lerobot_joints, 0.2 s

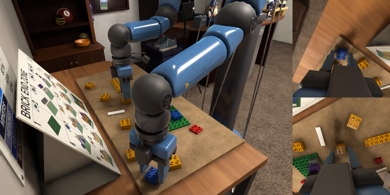R joints -25 23 73 0 -96 38, 530 -3 60, 0 0 -100, -22 -98 0, 43. L joints 14 37 46 0 -83 11, 623 350 40, 0 0 -100, 43 -90 0, 43. Torso joints 740. Base. Camera 776 605 446, -41 -74 -54, -86 51 -4
{"right_j1.pos": -25.3, "right_j2.pos": 23.3, "right_j3.pos": 72.9, "right_j4.pos": -0.1, "right_j5.pos": -96.1, "right_j6.pos": 37.7, "right_grip.pos": 46, "left_j1.pos": 13.8, "left_j2.pos": 37.0, "left_j3.pos": 46.4, "left_j4.pos": -0.1, "left_j5.pos": -83.4, "left_j6.pos": 11.5, "left_grip.pos": 46, "t1.pos": 740.3, "forward.pos": 0.0, "left.pos": 0.0, "turn_left.pos": 0.0}

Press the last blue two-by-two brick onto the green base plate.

{"right_j1.pos": -25.3, "right_j2.pos": 23.3, "right_j3.pos": 73.0, "right_j4.pos": -0.1, "right_j5.pos": -96.1, "right_j6.pos": 37.7, "right_grip.pos": 46, "left_j1.pos": 13.8, "left_j2.pos": 37.4, "left_j3.pos": 44.3, "left_j4.pos": -0.1, "left_j5.pos": -81.6, "left_j6.pos": 11.5, "left_grip.pos": 46, "t1.pos": 740.3, "forward.pos": 0.1, "left.pos": 0.0, "turn_left.pos": 0.0}
